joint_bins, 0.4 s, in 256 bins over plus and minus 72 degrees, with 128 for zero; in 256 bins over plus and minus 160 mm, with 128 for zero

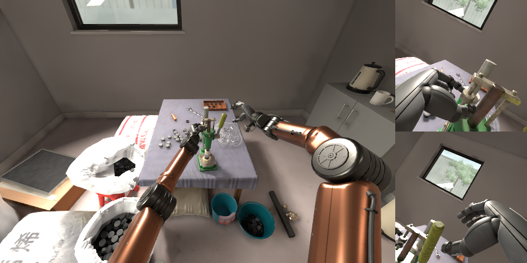R joints 19 48 13 71 -83 -31 62, 734 -187 463, 55 53 -64, 72 9 69, 50, tips 12 8 105, 18 71 105, 3 71 105, -10 72 102. L joints 2 110 114 26 -4 -16 -51, 823 -49 327, 63 -74 -23, -76 -65 0, 15, tips 13 -20 104, 13 -58 104, 5 -37 56, -8 -34 50. Torso joints 29. Camera 67 -2 882, 79 -2 -62, -2 -100 0

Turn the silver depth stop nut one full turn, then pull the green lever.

128 128 128 128 128 128 128 160 128 128 128 128 128 128 128 128 128 128 128 128 118 128 121 122 94 100 173 36 128 125 128 128 124 129 128 128 133 128 128 132 127
